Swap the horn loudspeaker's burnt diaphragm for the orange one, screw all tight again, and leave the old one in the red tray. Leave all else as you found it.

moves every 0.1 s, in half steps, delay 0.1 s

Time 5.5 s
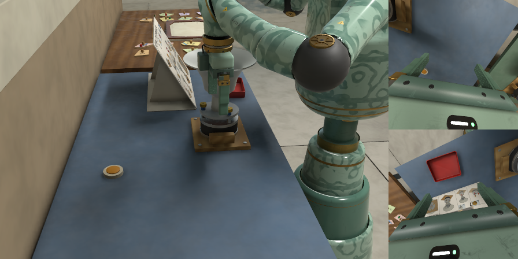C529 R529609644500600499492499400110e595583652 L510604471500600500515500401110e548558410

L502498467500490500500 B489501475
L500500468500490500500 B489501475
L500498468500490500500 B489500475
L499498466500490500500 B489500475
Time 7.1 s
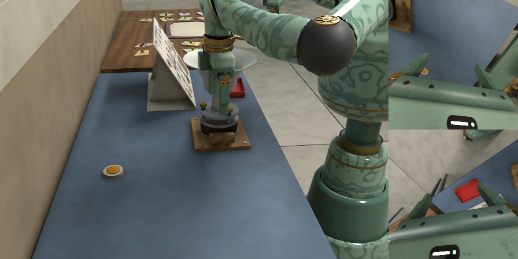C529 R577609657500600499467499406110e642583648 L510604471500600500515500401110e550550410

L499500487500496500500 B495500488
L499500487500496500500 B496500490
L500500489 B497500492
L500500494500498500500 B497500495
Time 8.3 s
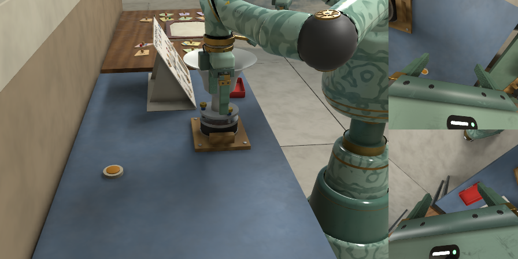C529 R583609659500600501465501406110e648583646 L511604472500600500514500401110e550549410

R497502510515486500500
R494502513519482499500e503496503
R491502514522478500500e504494505
R485500517527474502500e506494504
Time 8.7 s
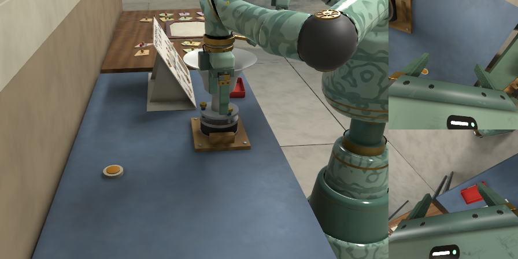C529 R582609661499599513477513404110e649583647 L510604472500600500514500401110e549549410

R481498516531468503500e505496502
R475492514534464504500e505496502
R470490510535460506500e507494501
R461486505537456507500e507494501
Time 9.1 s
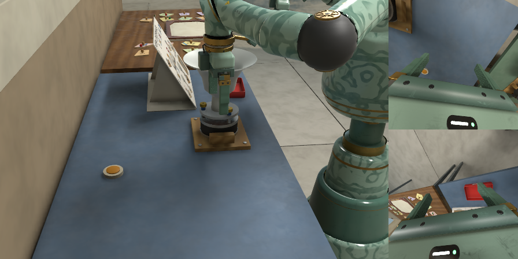C529 R577608664491593535500535407110e650582647 L510604472500600500514500401110e549549410

R451482496538450509500e505494502
R443478482539446510500e508494503
R437474467539440512500e510494503
R434472453539438517500e511496500
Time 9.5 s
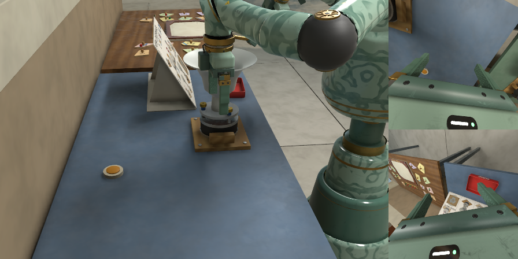C529 R565604661468579552530561427110e651580648 L510604472500600500514500401110e550549410

R431474452532444522500e512500497
R433480467524458527500e512508491
R434488492515472533500e511518485
R438496507510480535500e513526480
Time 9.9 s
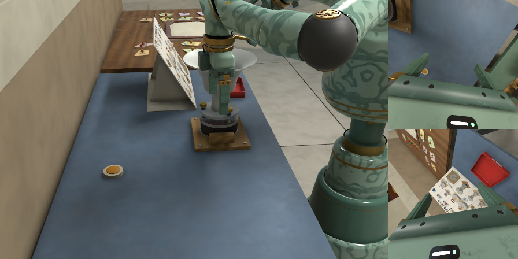C529 R551600655439560551537579451110e653581647 L510604471500600500514500401110e550549410

R444500510508482536500e515528477
R450500505506482536500e516526474
R456502498504480537500e517526472
R461506490503478535500e517526472
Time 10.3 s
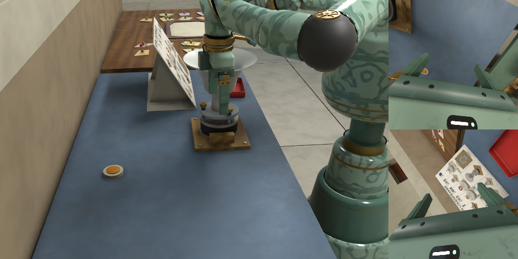C529 R540600655419540544522589460110e656587642 L510604472500600500514500401110e550549410

R469512482503474533500e519526471
R477512475502472532500e518524469
R484506470506468530500
R490482470524462529500
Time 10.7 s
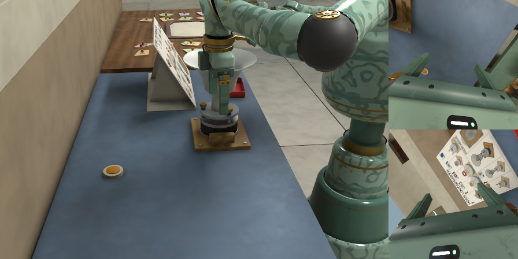C529 R535602650405519527509593465110e659592636 L510604472500600500514500401110e550549410

R494452470552458527500
R498430468571456528500
R506430461578456529500
R516442455579458531500e506492509
